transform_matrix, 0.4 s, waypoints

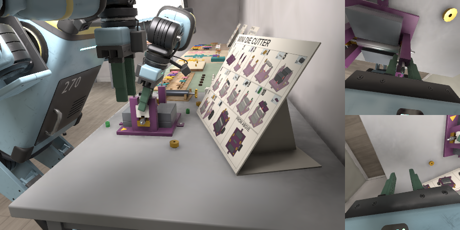R 370 -284 187, 0 0 -100, 1 100 0, 37. L 333 -55 90, -34 0 -94, -1 -100 0, 26. Base. Camera 551 -762 311, -18 93 -33, 98 17 -4
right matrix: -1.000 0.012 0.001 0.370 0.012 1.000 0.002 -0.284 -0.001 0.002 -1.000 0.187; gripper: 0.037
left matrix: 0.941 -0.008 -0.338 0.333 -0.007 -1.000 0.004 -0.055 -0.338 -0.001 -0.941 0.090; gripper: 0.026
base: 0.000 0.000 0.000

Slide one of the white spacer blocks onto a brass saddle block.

left matrix: 0.941 -0.007 -0.338 0.333 -0.007 -1.000 0.003 -0.055 -0.338 0.000 -0.941 0.079; gripper: 0.015
